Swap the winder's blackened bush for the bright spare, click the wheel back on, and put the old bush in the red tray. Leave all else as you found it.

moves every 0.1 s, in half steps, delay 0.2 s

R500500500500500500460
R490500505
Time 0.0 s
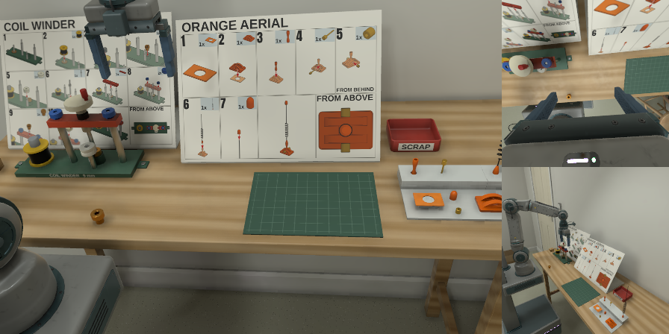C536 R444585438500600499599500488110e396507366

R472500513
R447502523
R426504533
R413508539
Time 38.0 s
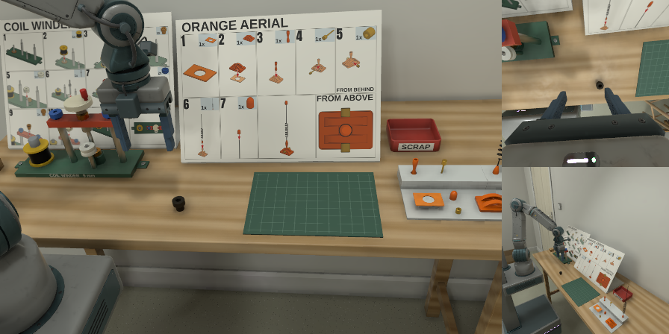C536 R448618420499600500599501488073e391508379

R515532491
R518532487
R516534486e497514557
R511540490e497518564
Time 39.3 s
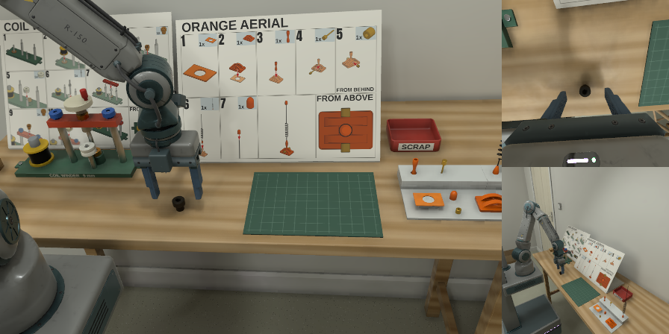C536 R454636415500600500599500488073e394514401

R500522500e502512530
R500514500e499510523
Re500506512
R500502500
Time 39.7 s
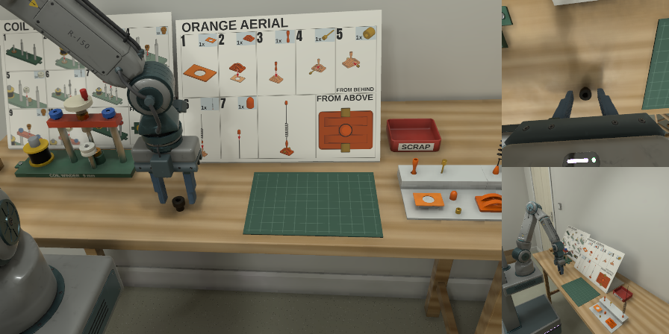C536 R454640415500600500599500488046e395517406

hold
hold
R500500500500500500460
R500500500500500500460
R500500500500500500460
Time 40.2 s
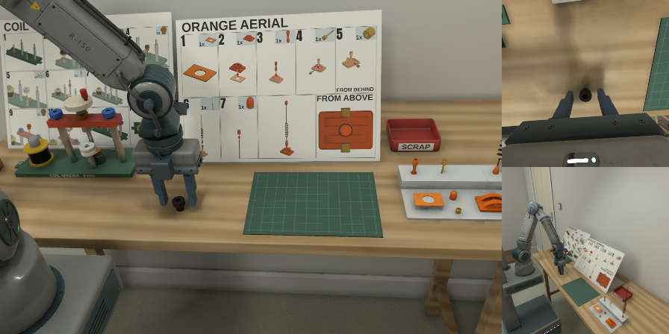C536 R454640415500600500599500488046e395517407

R500500500500500500477
hold
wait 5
R501482498e483498496
R504462500e468496494
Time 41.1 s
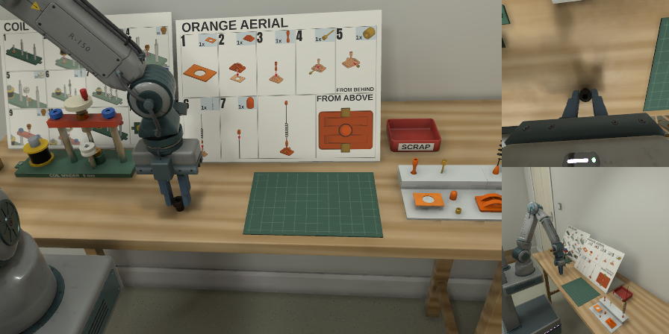C536 R454640415500600500599500488023e395517407

R509438504e464492479
R516422508e468486468
R522420507e477488469
R523428508e492488469
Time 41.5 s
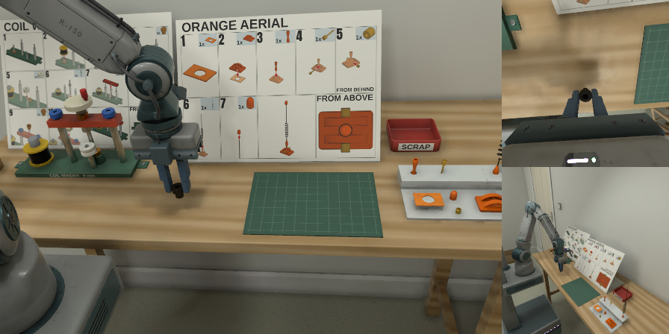C536 R456628416500600500599500488023e388515402

R521446509e499490476
R514464504e500494488
R508482503
hold
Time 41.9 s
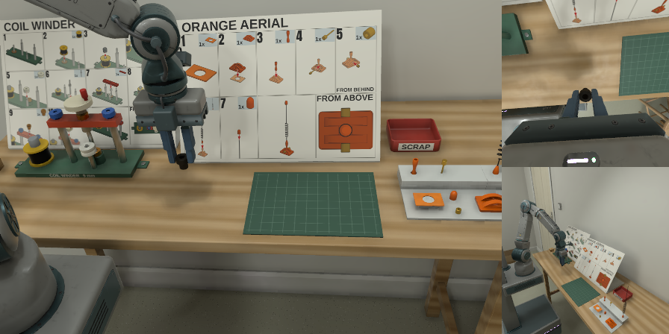C536 R461616417500600500599500488023e387513397

R500500500
hold
R501498498501500498500
R512482493507502497500
R523464486512504496500
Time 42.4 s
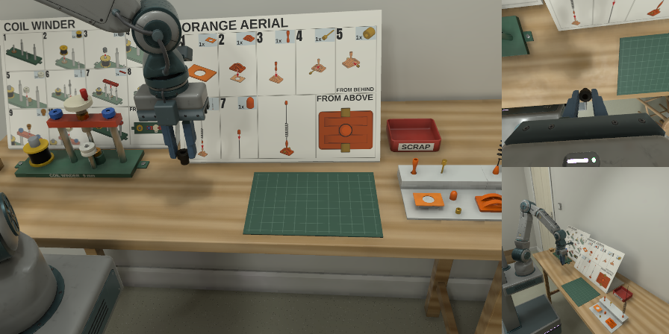C536 R461615417500600500599500488023e387513397

R545444481520506494500
R567434481529508492500e525484442
R588436485531510492500
R599446494531510492500e581482385
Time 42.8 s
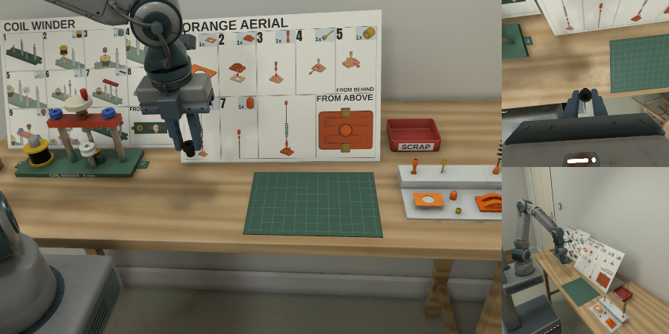C536 R468606414504599512599498484023e390510386

R594462501527508491500e599492352
R586476507524508492500e596508369
R584486518524508492500e589520405
R596492524527508491500
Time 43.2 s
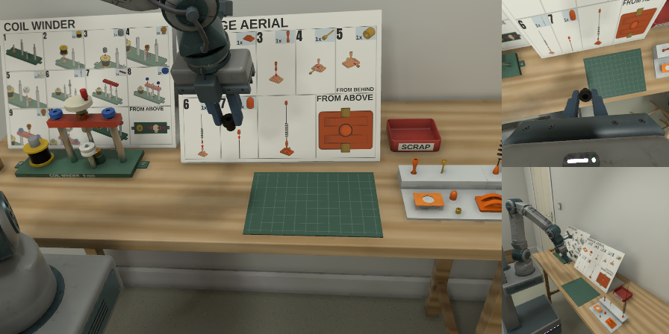C536 R488595413511594532597496477023e409508359

R611494524527508491500
R613502527520506494500
R611510531512504496500
R609518534507502497500
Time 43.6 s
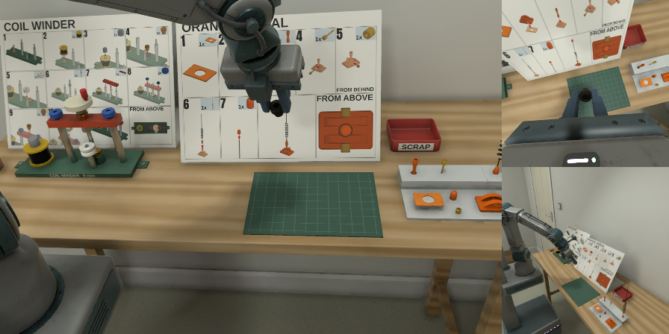C536 R510594418518586548596496471023e431517346

R606524535
R602530537
R600534540
R599538542
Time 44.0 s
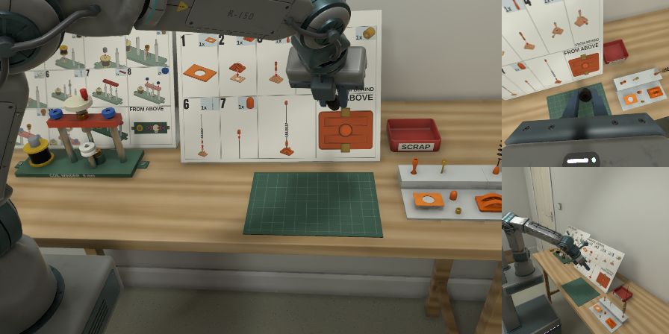C536 R534599425519583552595497470023e453530349

R595542544
R588548547
R585552550
R576558551
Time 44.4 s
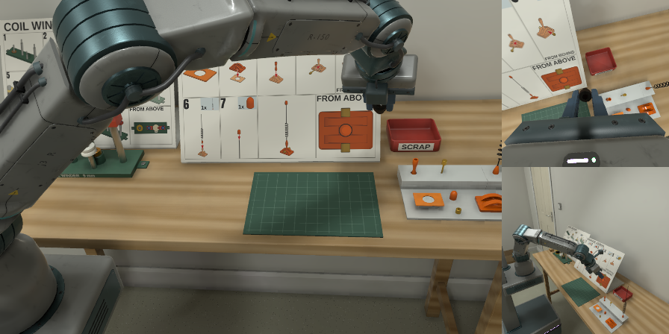C536 R555609434519584552595497470023e471547360

R565562551
R546554544
R529540533
R514524519
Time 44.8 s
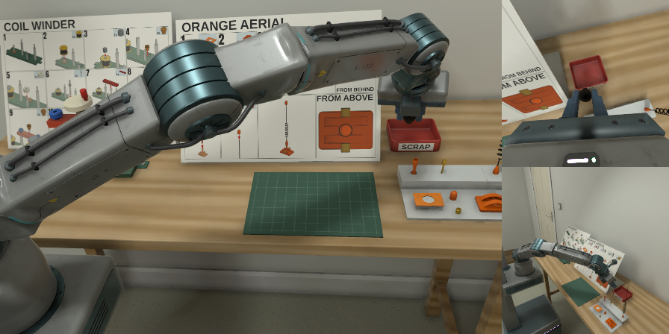C536 R570622445519584551595497470023e482567375

R505514510
R502502504
hold
hold
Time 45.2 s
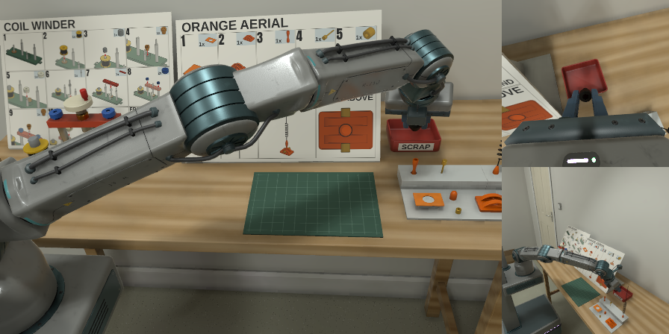C536 R573628449520583552595497469023e483572379

R502502501
R507508507498500496500
R512518515495498492500
R514522516494498491500
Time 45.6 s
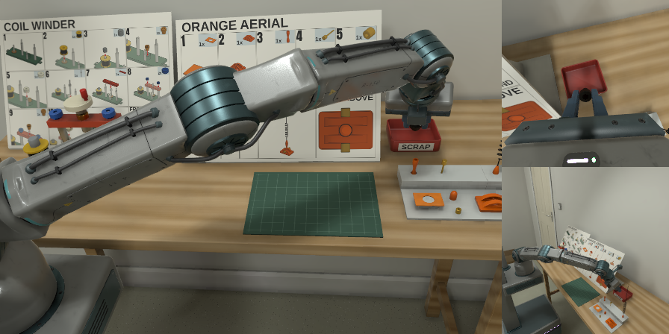C536 R573628449520583552595496469023e483573380

R514524516492498490500
R514526516494498491500
R511528516495498492500
R509526513
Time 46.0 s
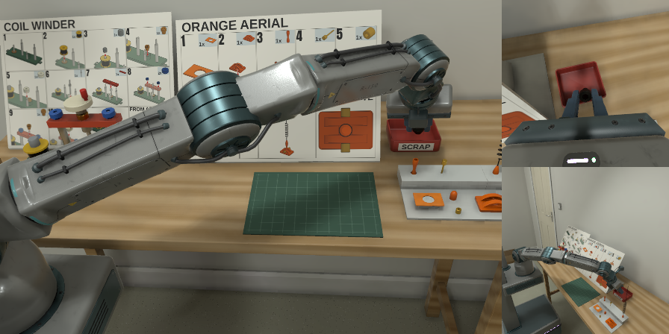C536 R576633452525584548595488471023e483578386

R507522512
R505516508498500499500
R504510505
hold
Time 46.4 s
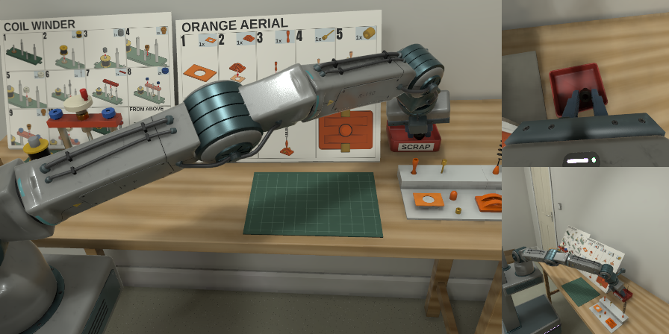C536 R578639455526585547595486472023e484584390

R499502502
R499502502
hold
hold
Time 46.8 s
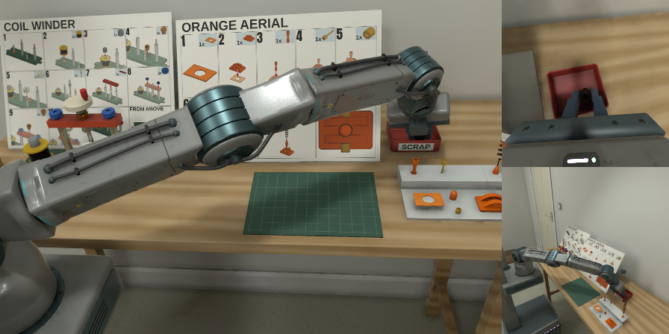C536 R579639456527585546595485472023e484585390

R500502500500500500510
R500502500500500500509
hold
hold
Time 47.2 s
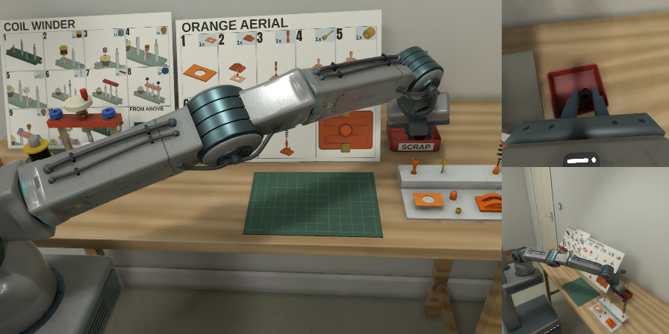C536 R579640456527585546595485472032e484585390

R498496499
R494486494
R493474486
R490462479
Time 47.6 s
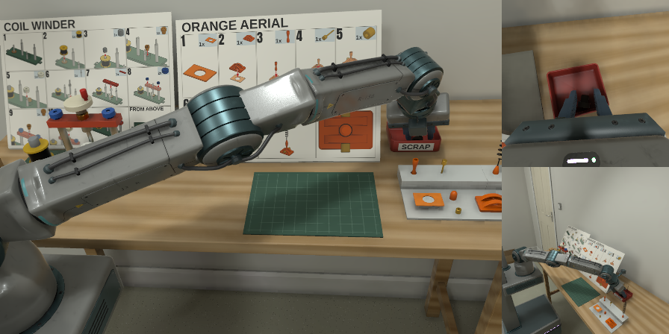C536 R578639456527585546595485472032e484583389

R486454477
R483440470
R479428463e489436455
R477420459
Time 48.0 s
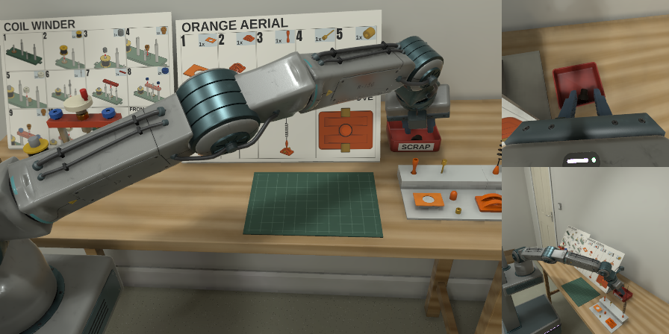C536 R576630451527584546595485472032e482571382

R475418460
R476422463
R479430465
R484446473
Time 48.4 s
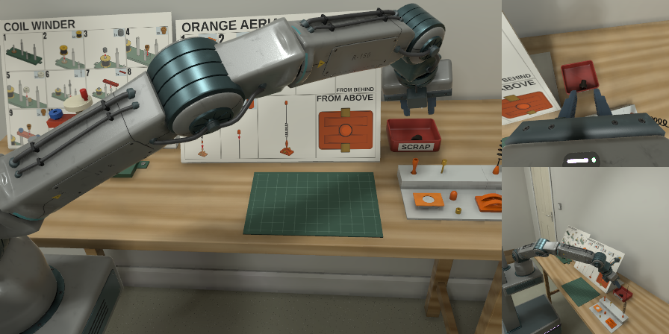C536 R571613443527584546595485472032e477557373

R490464482
R495484492
hold
R500500500
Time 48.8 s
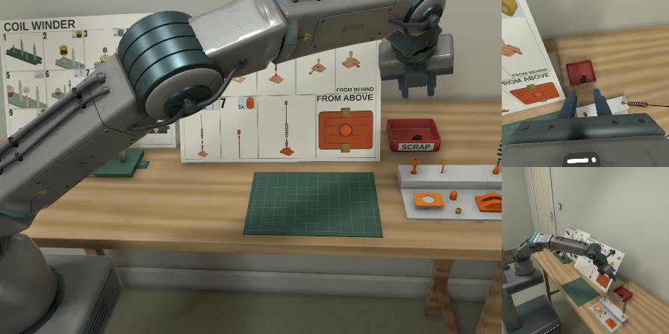C536 R568603437527584546595485472032e474551369

hold
hold
hold
hold
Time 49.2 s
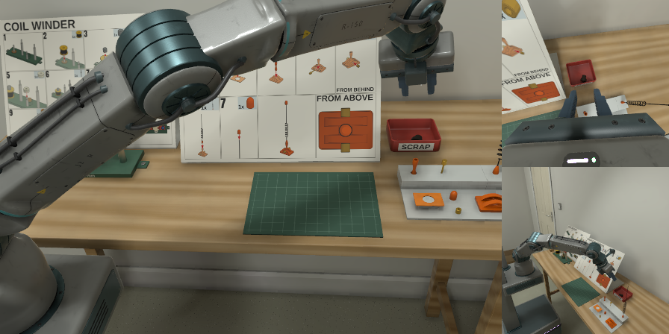C536 R568603437527585546595485472032e474551369

hold
hold
hold
hold
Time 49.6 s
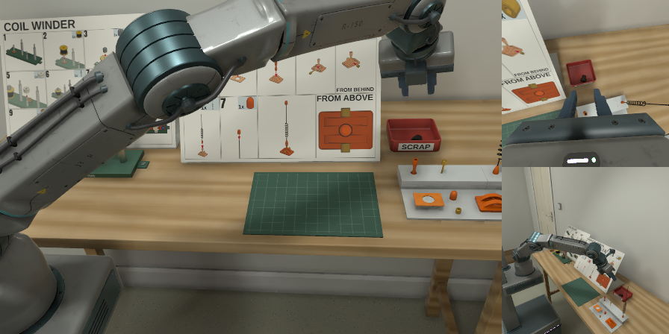C536 R568603437527585546595485472032e474551369

done
